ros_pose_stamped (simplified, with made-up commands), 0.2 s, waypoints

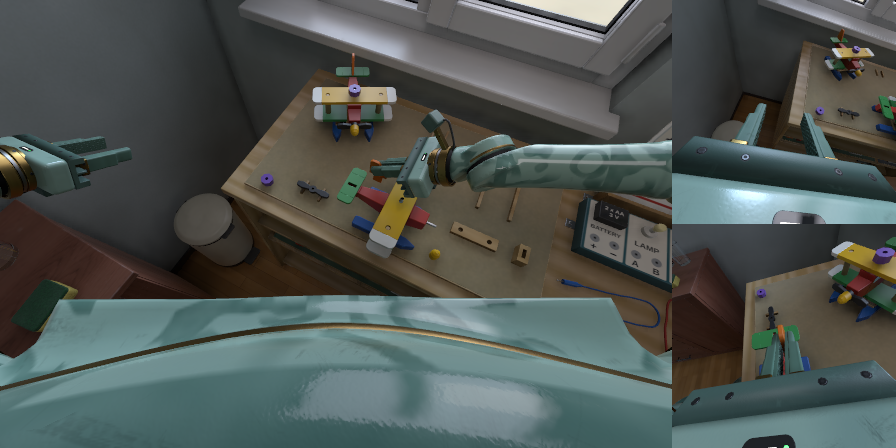R 440 -91 955, 38 73 -57, 88 -47 0, 5. L 420 396 1041, 75 -34 -57, -42 -91 1, 50. Base. Camera 104 0 1419, 41 0 -91, 0 -100 0
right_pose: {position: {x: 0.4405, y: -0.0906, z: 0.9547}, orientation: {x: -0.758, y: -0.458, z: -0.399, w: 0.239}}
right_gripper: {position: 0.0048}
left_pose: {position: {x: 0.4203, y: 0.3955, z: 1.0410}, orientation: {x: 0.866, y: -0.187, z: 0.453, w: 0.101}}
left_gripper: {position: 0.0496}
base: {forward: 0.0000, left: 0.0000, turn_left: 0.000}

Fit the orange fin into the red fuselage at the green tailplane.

right_pose: {position: {x: 0.4408, y: -0.0796, z: 0.9538}, orientation: {x: -0.758, y: -0.458, z: -0.399, w: 0.239}}
right_gripper: {position: 0.0000}
left_pose: {position: {x: 0.4203, y: 0.3954, z: 1.0410}, orientation: {x: 0.866, y: -0.187, z: 0.453, w: 0.101}}
base: {forward: 0.0000, left: -0.0001, turn_left: 0.000}
